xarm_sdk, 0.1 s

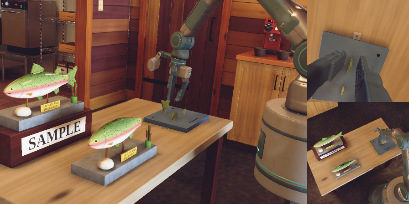R 553 -241 129, 10 2 -100, 96 -26 9, 24. Base. Camera 218 1286 547, 25 -93 -27, -96 -28 8
arm.set_servo_cartesian([552.6, -241.2, 129.0, 174.9, -2.4, 75.2])
arm.set_gripper_position(225)
base.move(0.0, 0.0, 0.0)

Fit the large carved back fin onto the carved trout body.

arm.set_servo_cartesian([546.8, -280.2, 103.4, 179.1, -0.1, 75.6])
base.move(0.0, -0.2, 0.0)
